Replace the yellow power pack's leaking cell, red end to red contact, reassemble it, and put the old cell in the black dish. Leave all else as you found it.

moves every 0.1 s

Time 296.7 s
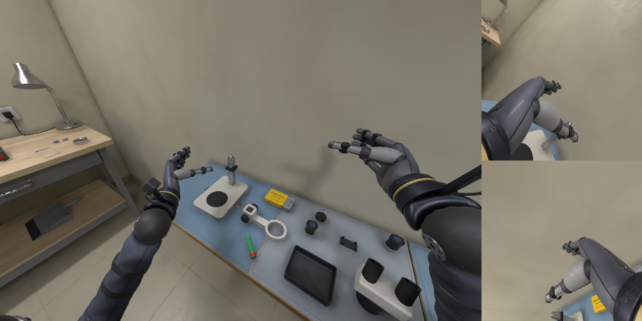C533 R562539335443495582582503557096t515488623i521606624m504606625r487607622l472604602e606610264 L467570362567498574573521435096t515512623i521394624m504394625r487393622l472396602e417632265

hold
R500498500 L500498500
R500493500e500493500 L500493500e500493500
R500486500e500486499 L500487500e500486499
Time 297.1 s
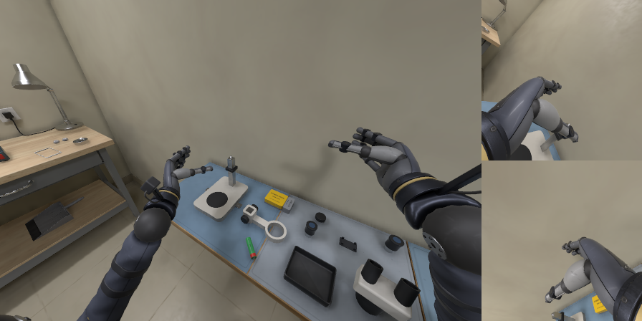C533 R562539335443495582582503557096t515488623i521606624m504606625r487607622l472604602e606611264 L467569362567498574573521435096t515512623i521394624m504394625r487393622l472396602e416633265

R500481499e500481500 L500481499e500481500
R500476499e500477504 L500476499e500480504
R500476500e500477504 L500476500e500479505
R500479500e500480501 L500479501e500480502
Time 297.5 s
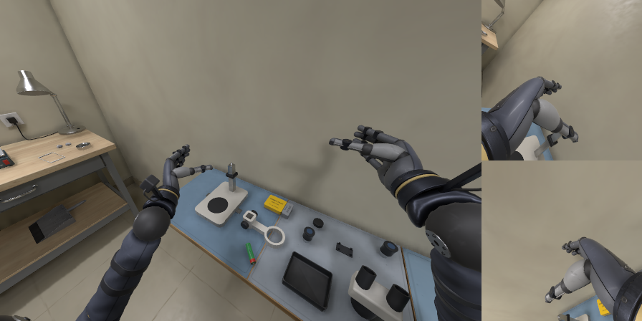C533 R562537335443495582582503557096t515488623i521606624m504606625r487607622l472604602e606610266 L467568362567498574573521435096t515512623i521394624m504394625r487393622l472396602e416633266

R500481500e500481499 L500480500e500480500
R500480500e500480499 L500480499e500480499
R500480500e500480500 L500480499e500480499
R500480500e500480500 L500480500e500480500
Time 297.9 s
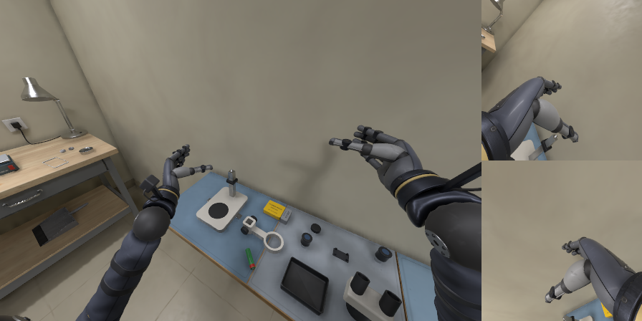C533 R562537335443495582582503557096t515488623i521606624m504606625r487607622l472604602e606610266 L467568362567498574573521435096t515512623i521394624m504394625r487393622l472396602e416633267

R500481500e500481499 L500481500e500480499
R500480500e500480500 L500480500e500480500
R500480499e500480500 L500480500e500480500
R500480500e500480500 L500480500e500480500
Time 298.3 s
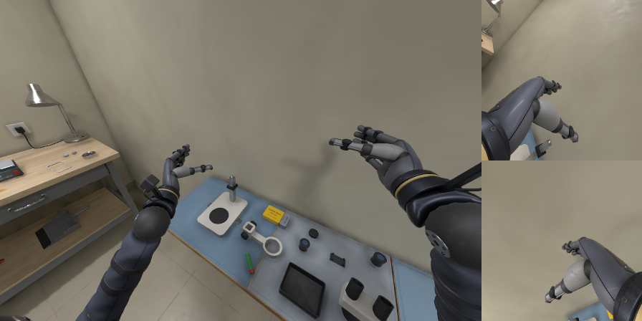C533 R562537335443495582582503557096t515488623i521606624m504606625r487607622l472604602e606610266 L467568362567498574573521435096t515512623i521394624m504394625r487393622l472396602e416633267

R500481500e500481499 L500481500e500480499
R500483500e500483497 L500483500e501481497
R500488500e500487494 L500488500e501483493
R500494499e500493495 L500494500e501491495
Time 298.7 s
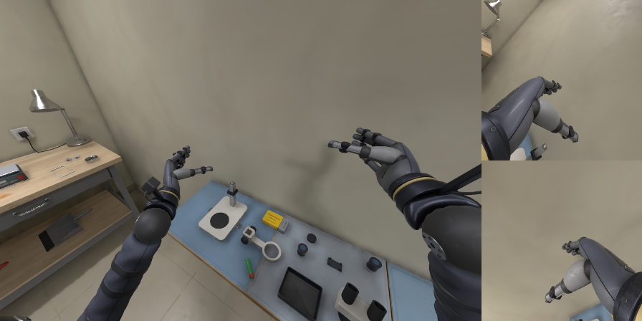C533 R562539335443495582582503557096t515488623i521606624m504606625r487607622l472604602e606611264 L467570362567498574573521435096t515512623i521394624m504394625r487393622l472396602e416633265

hold
hold
R500499501
hold
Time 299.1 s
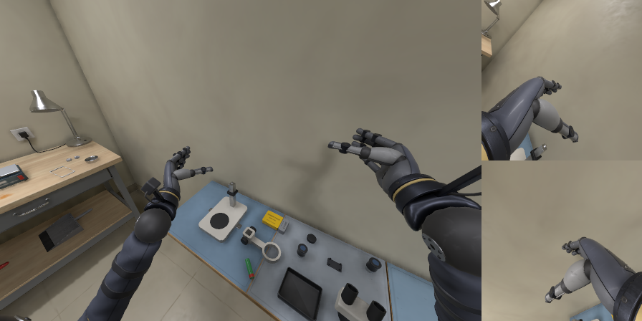C533 R562539335443495582582503557096t515488623i521606624m504606625r487607622l472604602e606610264 L467570362567498574573521435096t515512623i521394624m504394625r487393622l472396602e417632265

hold
Li499500500m500504500
Li498500500m500524497r500516501l500505502
Li496500500m501550480r500543492l502529507
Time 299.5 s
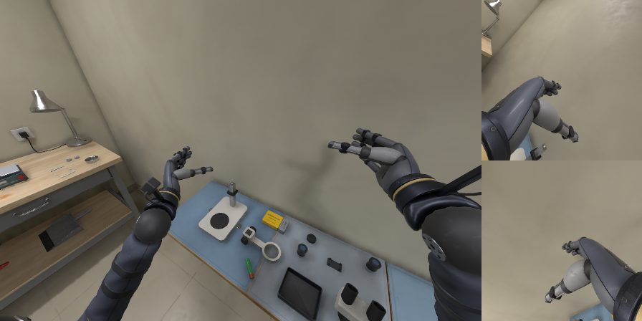C533 R562539335443495582582503557096t515488623i521606624m504606625r487607622l472604602e606610264 L467570362567498574573521435094t515512623i520394624m504411624r487404623l472400604e417632265

Li495500500m502554456r502562465l506558491
Lm502533457r503547448l507558463
Lm501511475l505531455
Lm500503493r501503481l501506468
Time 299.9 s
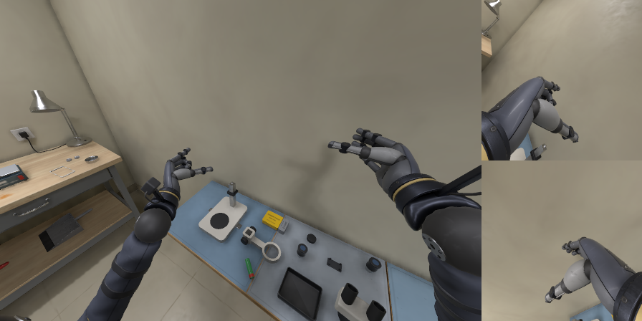C533 R562539335443495582582503557096t515488623i521606624m504606625r487607622l472604602e606610264 L467570362567498574573521435071t515512623i515396624m506456579r490461571l479462567e417632265

Lm500501495
Lr500499496l500500495
Ri499500500m500496500 Ll500500498
Ri497500500m500476497r500484501l500495502 Lr500500498
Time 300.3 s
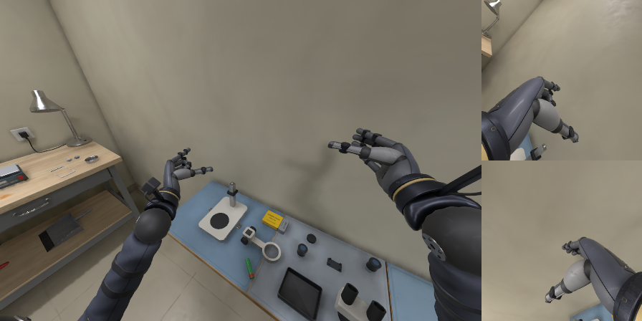C533 R562539335443495582582503557096t515488623i520606624m504603625r487606622l472604602e606610264 L467570362567498574573521435071t515512623i515396624m506456574r490460567l479461560e417632265

Ri496500500m501450480r500456492l502471507 Lr500500499
Ri495500500m502446456r502438465l506442491
Rm502467457r503454448l507442463
Rm501489475l505469455
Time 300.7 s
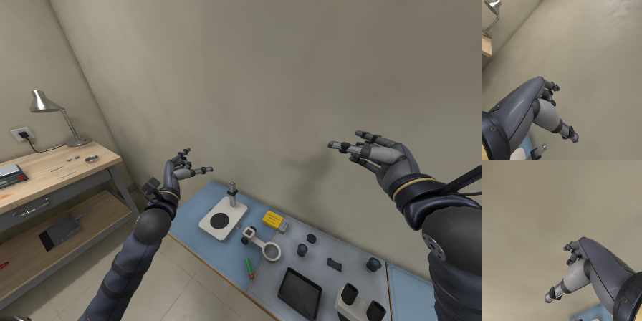C533 R562539335443495582582503557072t515488623i515605624m506545581r490540579l479539581e606610264 L467570362567498574573521435071t515512623i515396624m506456574r490460566l479461560e417632265

Rm500497493l501494468
Rm500499495
Rr500500495l500500495
Rl500500498
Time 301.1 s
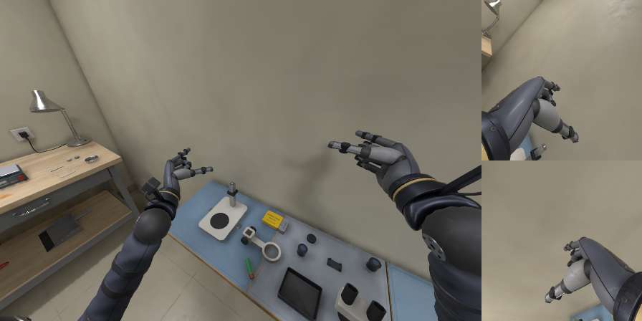C533 R562539335443495582582503557072t515488623i515605624m506544575r490540567l479539560e606610264 L467570362567498574573521435071t515512623i515396624m506456574r490460566l479461560e417632265

R500502501t500506502i500488502 L501501500
R500506502499498498500t500512502i500483502 L504505501499502502500
R499513504497497496500t500511501i500485501 L509510502499505504500
R498522506496495494500t500511500i500489500 L515516503499508506500
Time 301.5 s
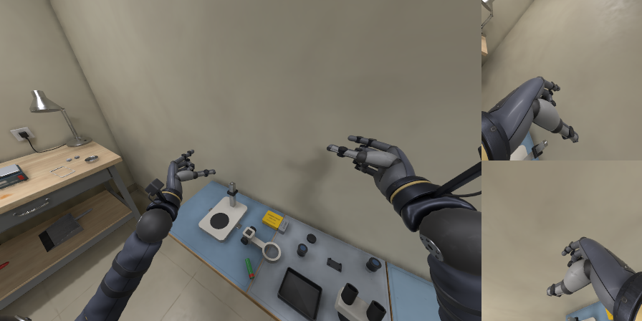C533 R561543336440500580580502560051t515499625i515588626m506544574r490540566l479539560e607611262 L470573363571502571569523431071t515512623i515396624m506456574r490460566l479461560e415632265

R497530509495493491500t500509500i500489500 L520522504498510508500
R498536511493491489500t500510500i500489500 L525528506496512510500
R497540512492490488500t500510500i500489500e518497474 L527531507496513511500e477484513
R497541513492490488500t500509500i500495500e518494478 L528531507497514512500e477482517
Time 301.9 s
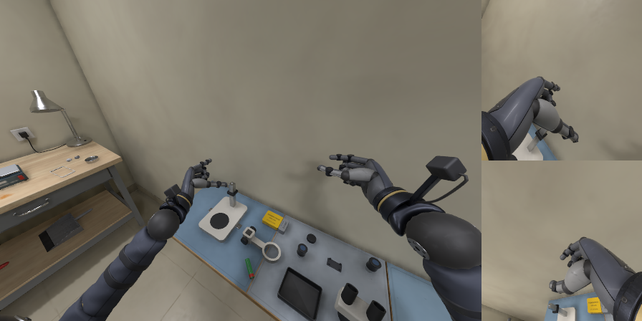C533 R559561341431519570571496570033t515511625i515575626m506544574r490540566l479539560e613612251 L481586365581517556551529419071t515512623i515396624m506456574r490460566l479461560e407627267

R496541513493490487500t500509500i500496500e515493483 L528531506497514512500e481481521
R496541513493490487500t500504500 L528531506496514512500e484481524
R496541512492490488500t500507499i501488498m500500499r500501499l500500499 L529531507496514512500e488480528
R496541513492490488500t500501500i500499500m500499500r500501500l501500500 L529530507497514512500e491479531
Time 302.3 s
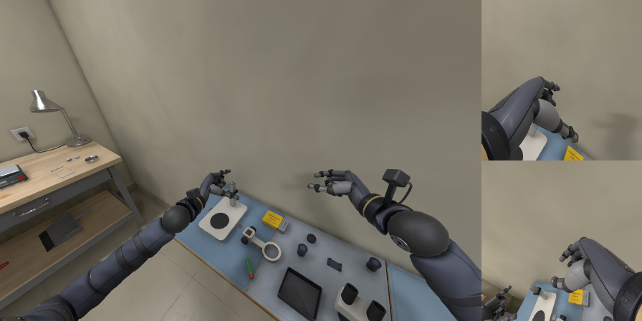C533 R557580346427539556558492581021t515519624i516567625m506544574r490540565l478539559e618609245 L495601367586534537527531409071t515512623i515396624m506456574r490460566l479461560e400619278

R496541513492490487500t500508499i500494499m500500499 L529530507497514512500e495479533
R495541513492490487500t500501500i499505501m500500501r500500501 L529531507496514512500e500479534
R495541513492490488500t500501500 L529531507496514512500e504478536
R495542513492490488500 L530531507496514511500e508477537
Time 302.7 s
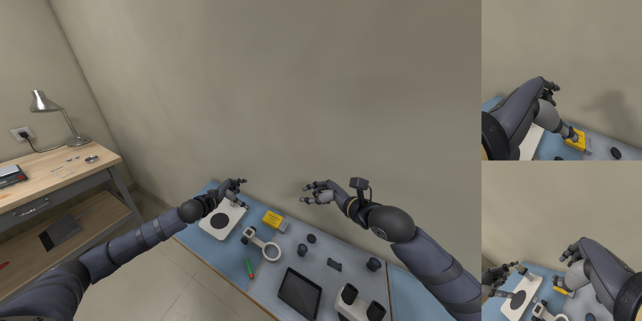C533 R555599351429559539543493590020t515522624i515571626m506543574r490540566l479539560e620605248 L507616369584551516502528404071t515512623i515396624m506456574r490460566l479461560e400610292

R495541513493490487500 L531531507496514511500e513477538
R495541513493490487500 L531530507497514512500e517476539
R495542513492491488500 L531530507497514512500e522474539
R494541513492491488500 L532531507497514512500
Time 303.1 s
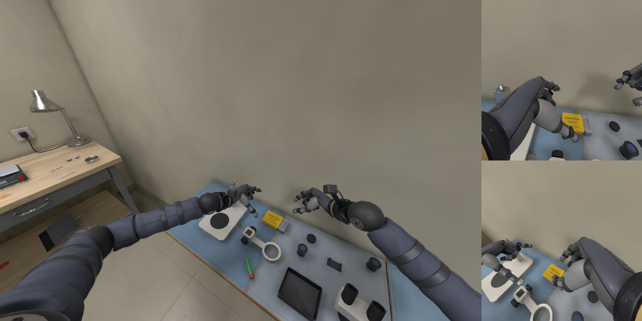C533 R553618356437575521528497596021t515522624i515572626m506543575r490540566l479539560e618604254 L521630372576565496477521405071t515512623i515396624m506456574r490460566l479461560e408600309

R494540513493490488500 L531530506497513512500
R495538512493491488500 L529528505497513511500
R495535511494492489500 L526527505497512510500
R495532510495493490500 L522525506497510510500e539475524
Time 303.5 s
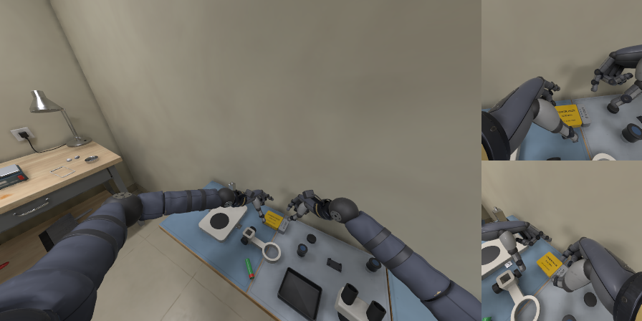C533 R551636361450586505514503599021t515522624i515572626m506543575r490540566l479539560e613603263 L532643374562576480457512411071t515512623i515396624m506456574r490460566l479461560e423586324

R496530509495493491500 L520523506498509509500e536495512
R496529508495494492500 L520522504498509508500
R496527507496495493500 L518522502498508507500
R497524505497496494500 L515520501498506505500
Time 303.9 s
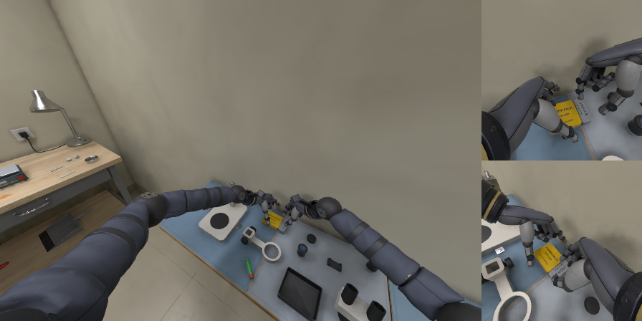C533 R550648364460591494506509599021t515522624i515572626m506543575r490540566l479539560e606603270 L540653375550581470445503417071t515512623i515396624m506456574r490460566l479461560e439589327

R498516503498498497500 L509514501499504503500
R499508501499499499500 L504508500
R500503500 L500503500
hold
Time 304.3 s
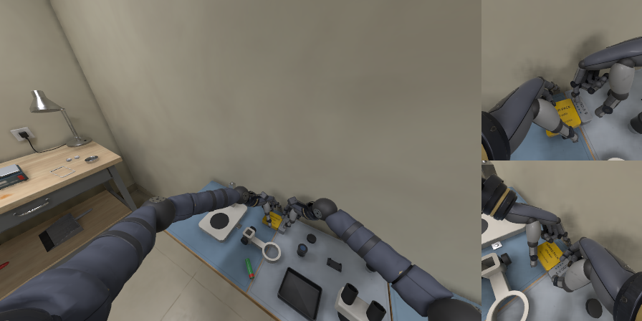C533 R550652365462592492504510599021t515522624i515572626m506543575r490540566l479539560e604604272 L542656376548582468443502418071t515512623i515396624m506456574r490460566l479461560e444592326

hold
hold
hold
R500501498 L501501498t500495501i500505501
R500503497 L502504497t500490501
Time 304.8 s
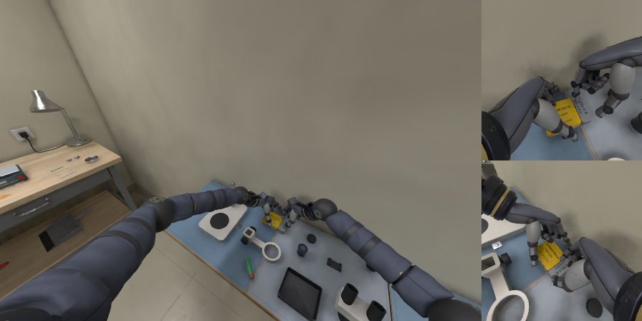C533 R550652364462592492504510599021t515522624i515572626m506543575r490540566l479539560e604604272 L542657375548582469443502418065t515509624i515401626m506456574r490460566l479461560e444592326

R501505496 L503507496t500492501i500504500
R502507495 L502509496t500495500i500499499
R502509495 L502511496
R502511496 L502511496500500501500i500497498
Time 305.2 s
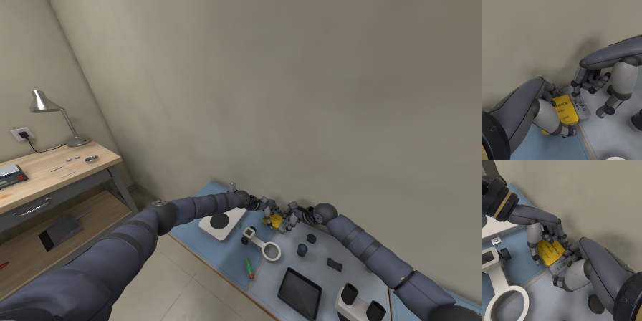C533 R550656362462592492504510599021t515522624i515572626m506543575r490540566l479539560e605606270 L543661374548582468443502418055t515502624i515406627m506456574r490460566l479461560e445595325

R502511497 L501509498i500496498
R501510498 L500506500
R500507499 L500503500t500496501
R500507499500500499500i500501500 Lt500483501i500509501m500500498r500499498l500500498
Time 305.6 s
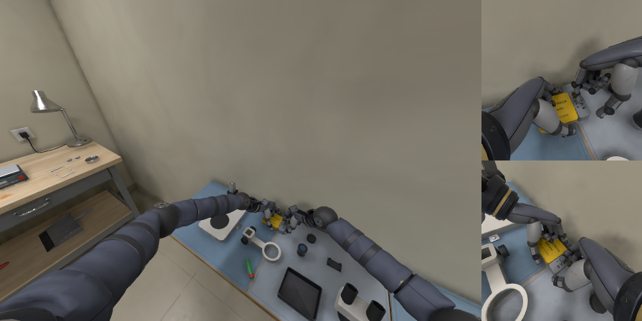C533 R551658362462592493504509600020t515522624i515571626m506543575r490540566l479539560e604607269 L543663374547582469443502418053t515500625i515407627m506456574r490460566l478461560e447596325

Lt501468499i501525501m500500497r500500497l501500497
Lt502458493i502537497m500500497r500500497
Ri499503500 Lt502468496i501525499m500500497r500500497l501499497
Ri499504500 Lt501477498i500514500m500500497r500500497
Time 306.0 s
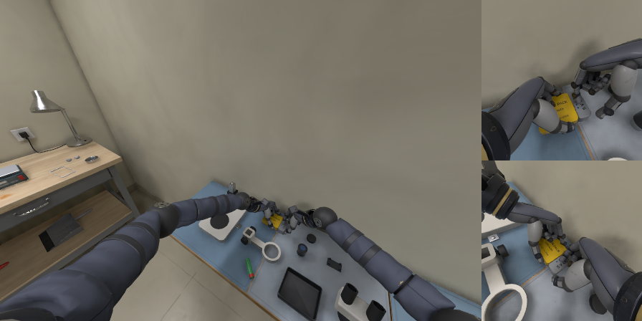C533 R551658362462592494504508600020t515522624i516570625m506543575r490540566l479539560e604607269 L543663374548582469443502418044t515494625i516414628m506456570r490460562l479460556e447596325

Lt502472497i501518500m500500497r500500497l500500498
R500507499i499504501 L499501499t502463494i501528498m500500497r500500497l500500498
R500508499 Lt502462494i501529498m500500497l500500498
R500509498i498505501 L499501499t503462493i501530497m500500497r500499497l500499498
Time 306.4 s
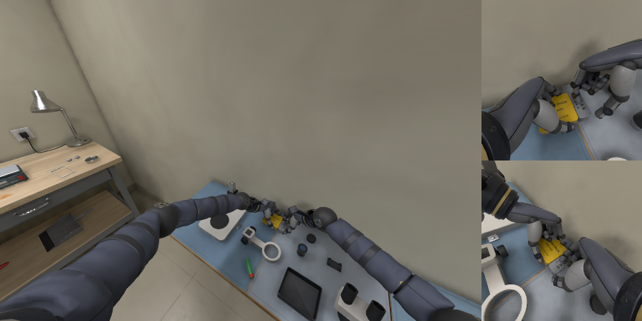C533 R551659363462592494504508600020t515522624i516569625m506543575r490540566l479539560e604607269 L543663374548582469443502418043t515494625i516414628m506456566r490460559l479460553e446596325

R500511498i498506501 Li501530497m500500497l500499498
R500513498i498507501 L499501499i502530497m500500497
R500515497 Lm500499498r499499498l500499499
R500516497i498509502
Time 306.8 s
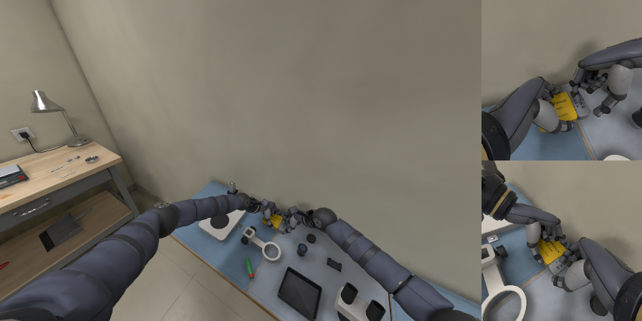C533 R551659363462592496504506600019t515522624i516568624m506543575r490540566l479539560e604608269 L543663374547582469443501418041t515490625i516413628m506456563r490458557l478459551e446596325

R500518497i498510502
R500519496i498512502 Lt503467494i502533497r500498499
hold
Ri497515503
Ri497516503 L500498502
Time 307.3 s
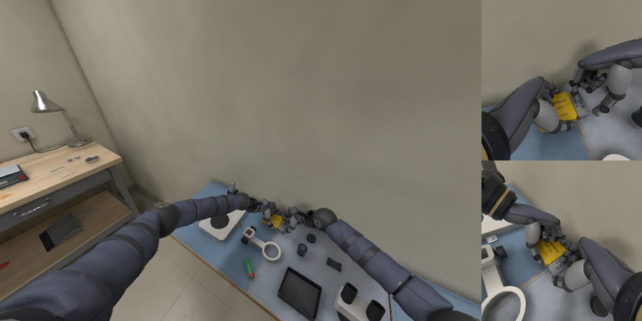C533 R551659364462592497504506600019t515522624i516567624m506543575r490540566l479539560e604608269 L543663374547582468443501418041t515490625i516412628m506455563r490457556l478458551e446596325

Ri497517503 L500497502
Ri497518502 L501496502
R499520495i496520502 L500494502
Ri496520501 L499496502
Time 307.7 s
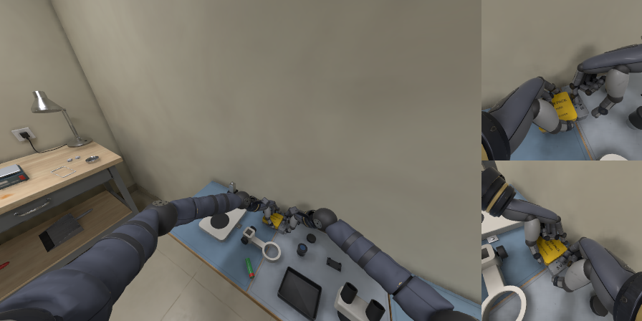C533 R551659364462592497504505600019t515522625i515568625m506543575r490540566l479539560e604608270 L543661374547582469443502418041t515490625i516412628m506455563r490457556l478458551e446595327

Ri496521501 L500498503
L501499503
Ri497521501 L501500503
Ri497522501 L500500503
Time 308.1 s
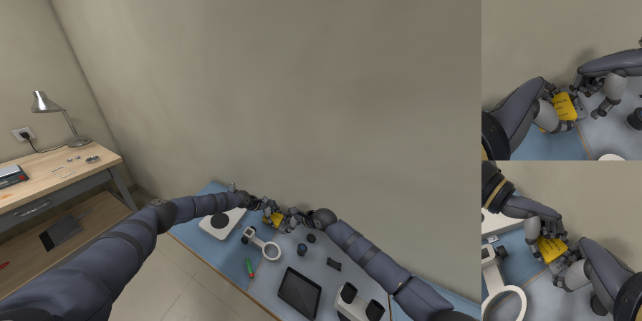C533 R551659364462592497504505600019t515522624i515569625m506543575r490540566l479539560e604608270 L543659374548582469443502418041t515490625i516412628m506455563r490457556l478458551e445594327

Ri497523501
Ri497524501
Ri497524500 L501503503
Ri497525500
hold
R500520498i497525500
Ri496526500 Lt504467494i501533497
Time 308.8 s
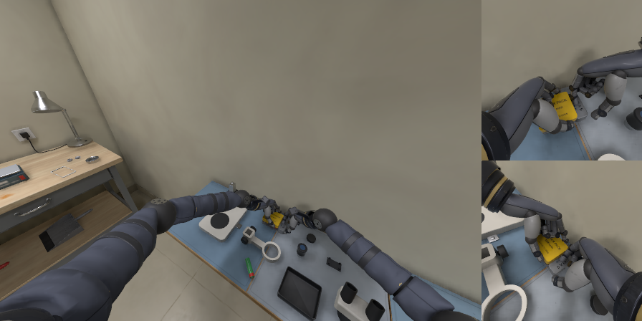C533 R551659364462592497504505600020t515522624i515570624m506543575r490540566l479539560e604608270 L543659374548582469443502418041t515490625i516412628m506455563r490457556l478458551e445594327

Ri496526500
Ri496527500 L501503504
L501505506
L501505506
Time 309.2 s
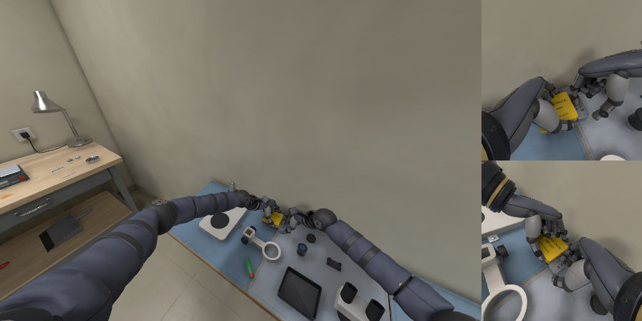C533 R551659364462592497504505600020t515522624i515570624m506543575r490540566l479539560e604608270 L543659375548582469443502418041t517490625i514413628m506455563r490457556l478458551e445594327

hold
L501503503
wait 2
R500518499t500492500i498534498 L501501503t501470496i503528499e499495502
R500516499t500488500i498541496 L500497503t500476497i502522500
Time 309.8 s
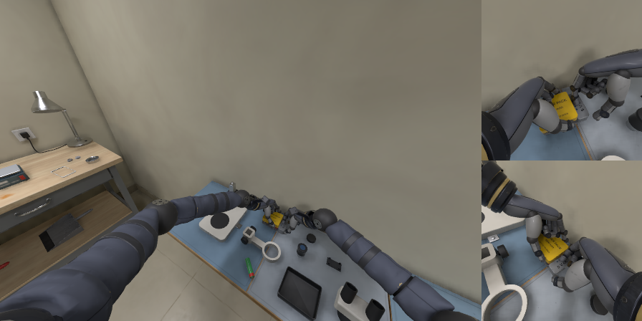C533 R551659364462592496504506600023t515520625i515572625m506543575r490540566l479539560e604608270 L543659375547582469443502418041t517490625i515413628m506455563r490457556l478458551e446594327

R501511499i498541495 L497492504t499480498i501517500
R501507499i498534494 L492488502t500484499i500515501
R500501501i499517495 L483484497t501486499i501513501
R500490501i500496501 L473481491500501500500t501488500i501513501
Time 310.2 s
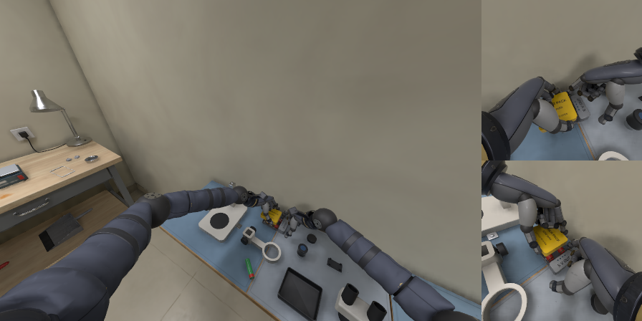C533 R551659361462592493504509600053t515510624i514613620m506543575r490540566l479539560e604607268 L539654373547582468443501418042t515491625i515411628m506455563r490457556l478458551e438588327

R499489498i501477505e504493503 L463484483501501501500t501485499i501515500
R499492499i501475505 L457489477500501501500i501513500e454481494
R500495500i501482503 L454495478500501501500i501510500
R499496501500499500500 L453500481500502501500t502485499i501510500
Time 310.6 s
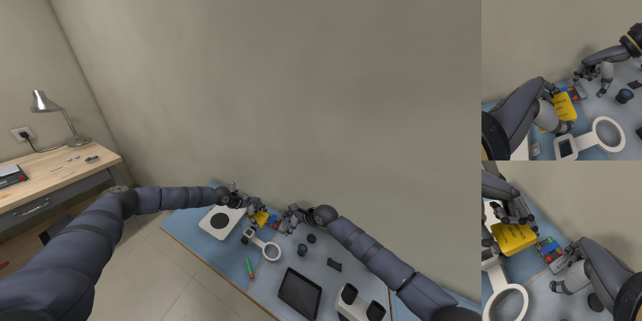C533 R551656362463592493504509599041t515510624i515587625m506543575r490540566l479539560e605605269 L521649365546583469442502418042t515491625i515412628m506455563r490457556l478458551e419581325

R498495501501498498500i500497500 L453502490i500512500
R497494502503496496500 L453501502499501501500
R496495503504492494500 L452502513500502501500t501487499i501514500
R495496505505490492500 L453504521500502501500
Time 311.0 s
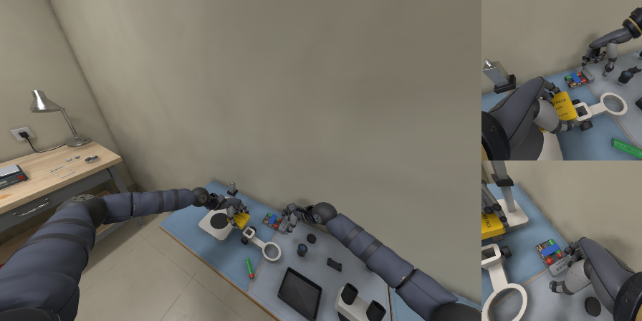C533 R550654363468595494498506600039t515509624i515584625m506543575r490540566l479539560e605604271 L500649365544584468441501420042t516490625i515411627m506455563r490457556l478458551e404582316

R494498505506489490500 L456509520e488506489
R494500505507488489500 L461513515500501501500
R494500505507488489500 L471517509
R493500505506488489500 L480518504
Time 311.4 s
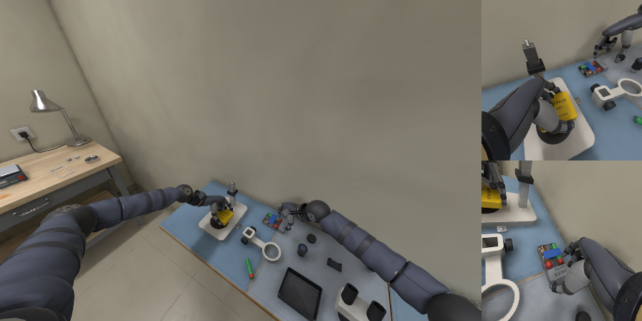C533 R548653365484599499480498598039t515509624i515584625m506543575r490540566l479539560e604602274 L483654372543584467439500420042t516490625i516412627m506455563r490457556l478458551e400585312

R493500505506488489500 L490516501
R494500505507488490500 L496512500
R494500504507488490500 L499508500
R493500504507488489500 L500504500
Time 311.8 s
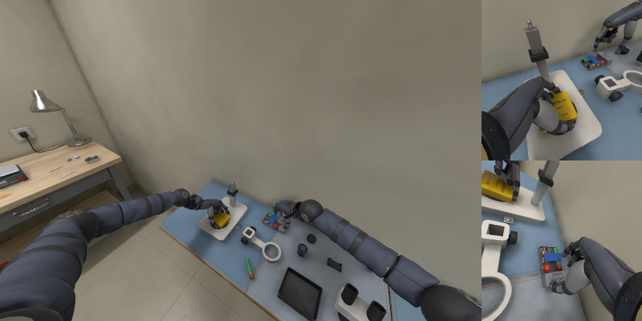C533 R545653368500600508462493592039t515509624i515584625m506543575r490540566l479539560e602601277 L480660372543584467439500420042t516491625i516412627m506455563r490457556l478458551e401589311

R493500505507487489500 Lt499486498
R494501505506487489500
R494500505506488489500
R494500505507488490500 Lt499485499i500514499
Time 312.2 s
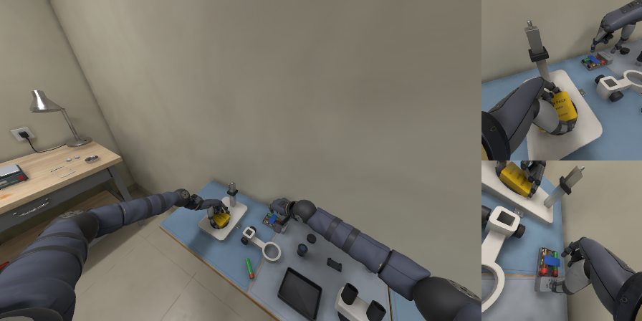C533 R543653370515597519443492582039t515509624i515584625m506543575r490540566l479539560e600599280 L480660372543584468439500420042t516491624i516412627m506455563r490457556l478458551e401589311

R494501504507488490500
R494501504506488489500
R494501505506488489500
R494501505507488490500
